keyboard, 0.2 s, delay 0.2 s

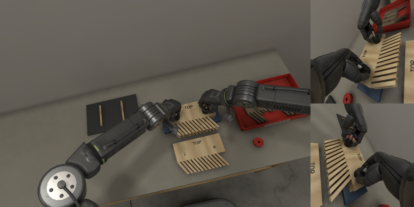R 117 736 316, -7 99 -10, -80 0 60, 11, tips 12 23 104, 12 56 105, 5 38 53, -9 36 47, -18 35 43. L -1 736 293, 11 99 -6, -51 0 -86, 12, tips 13 -22 104, 13 -56 105, 6 -38 53, -9 -35 47, -18 -35 43. Base. Camera 814, -10 90 43, 99 11 0

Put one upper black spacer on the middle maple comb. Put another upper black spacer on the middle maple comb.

R> thumb -1 -5 1 index -1 4 1 L> z2 thumb 0 5 1 index 0 -4 1 ring 0 1 0
